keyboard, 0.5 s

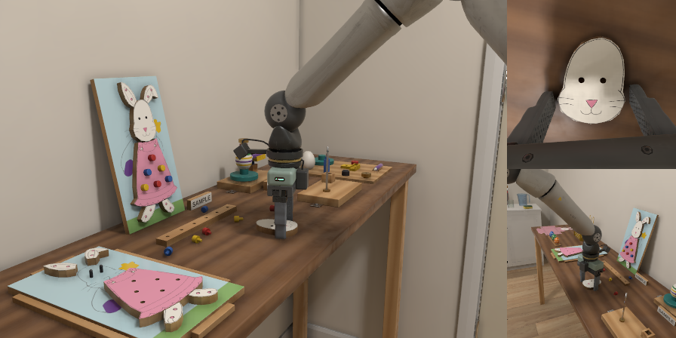R 57 315 855, 0 100 0, 22 0 98, 75. Camera 1129, 0 23 97, 100 1 0

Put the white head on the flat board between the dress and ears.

> f2 x22
